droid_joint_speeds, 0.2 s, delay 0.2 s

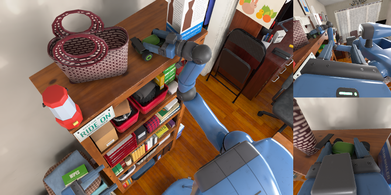R joints 6 101 90 24 -108 4, 612 -182 1888, 95 29 -14, 30 -96 0, 73. L joints 52 99 81 147 -90 159, 299 299 1902, -10 -100 -1, -93 9 -36, 57. Torso joints 830. Camera 115 292 2627, 36 -32 -87, -68 -73 -2

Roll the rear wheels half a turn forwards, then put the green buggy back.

[0.00, 0.00, 0.00, 0.00, 0.00, 0.00, 0.32, -0.01, 0.00, 0.00, -0.01, 0.00, 0.00, 0.39, 0.000]
